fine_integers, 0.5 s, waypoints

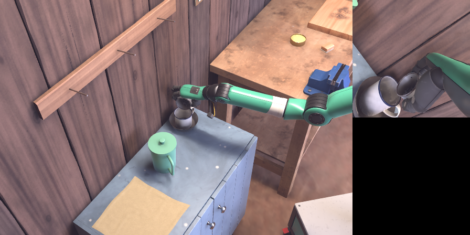R 790 -513 136, 12 -51 -85, 82 -43 37, 65, tips 21 15 153, 30 100 154, 6 100 154. Camera 1007 772 1414, -9 -68 -73, -98 18 -4
79002,-51319,13614,22822,12567,-1988,6504,2148,1481,15328,3000,10003,15434,552,10048,15432

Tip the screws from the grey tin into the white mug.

79426,-50729,13539,21428,12956,-3284,5012,2340,4562,14827,2973,8082,15159,570,8909,15234
